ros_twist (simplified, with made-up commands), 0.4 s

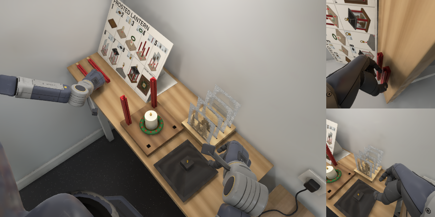R 450 -242 233, -1 42 -91, 100 2 0, 19, tips 15 23 124, 15 71 126, 6 43 74, -10 40 66, -21 39 59. L 467 429 22, 12 77 -63, -99 15 0, 19, tips 15 -23 124, 15 -70 126, 6 -43 74, -10 -40 66, -21 -39 60. Base. Camera 138 -306 900, 42 36 -83, 67 -74 1

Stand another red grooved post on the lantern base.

right_twist: {linear: {x: 0.000, y: 0.000, z: 0.000}, angular: {x: 0.00, y: 0.00, z: 0.00}}
right_gripper: {position: 0.020}
right_thumb: {thumb_x: 0.000, thumb_y: 0.000, thumb_z: 0.000}
right_index: {index_x: 0.000, index_y: 0.000, index_z: 0.000}
right_middle: {middle_x: 0.000, middle_y: 0.000, middle_z: 0.000}
right_ring: {ring_x: 0.000, ring_y: 0.000, ring_z: 0.000}
right_little: {little_x: 0.000, little_y: 0.000, little_z: 0.000}
left_twist: {linear: {x: 0.000, y: -0.001, z: -0.010}, angular: {x: 0.00, y: 0.00, z: 0.00}}
left_gripper: {position: 0.018}
left_thumb: {thumb_x: 0.000, thumb_y: -0.007, thumb_z: 0.000}
left_index: {index_x: 0.000, index_y: 0.009, index_z: 0.000}
left_middle: {middle_x: 0.000, middle_y: 0.000, middle_z: 0.000}
left_ring: {ring_x: 0.000, ring_y: 0.000, ring_z: 0.000}
left_little: {little_x: 0.000, little_y: 0.000, little_z: 0.000}
cmd_vel: {linear: {x: 0.000, y: 0.000}, angular: {z: 0.000}}
